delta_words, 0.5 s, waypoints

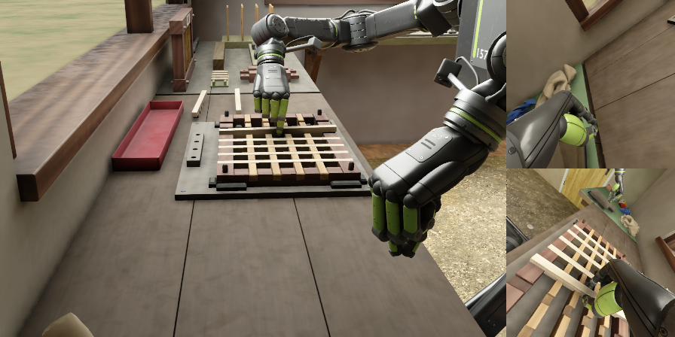R 53 343 1138, -1 100 -2, 4 -2 -100, 2, tips 15 35 123, 16 59 124, 6 44 63, -10 43 56, -22 42 51. L 159 293 522, 1 100 1, 98 -1 21, 0, tips 14 -38 123, 19 -49 125, 6 -44 68, -10 -41 60, -21 -40 55. Base. Camera 378, 0 36 93, 100 1 0

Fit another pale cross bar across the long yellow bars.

R right 1 down 9 near 2 tipaway 0 close 2t502516495i503484494m500500500r499500500l500500500 L away 1 tipleft 1t501497499i500498500m500500500r500500500l501500501 B500500500
